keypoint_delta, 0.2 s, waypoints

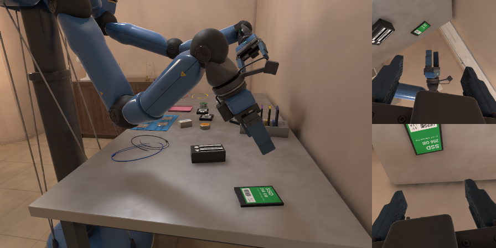R 158 192 455, 50 86 2, -3 0 100, 86. L 254 56 849, 1 58 -81, 68 -60 -42, 86. Base. Camera 349, -1 32 95, 100 3 0

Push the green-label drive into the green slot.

R499519501501499499501499499 L499518500501501501501501501 B500500500
